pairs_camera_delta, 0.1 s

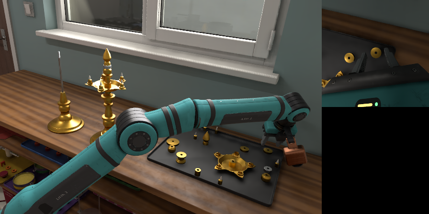R 450 147 1095, -4 65 76, 100 7 -1, 50. Base. Camera 622, 6 -90 -42

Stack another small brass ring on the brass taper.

position x=-1 y=+2 z=+1 | base forward=+0 left=+0 turn_left=+0.0
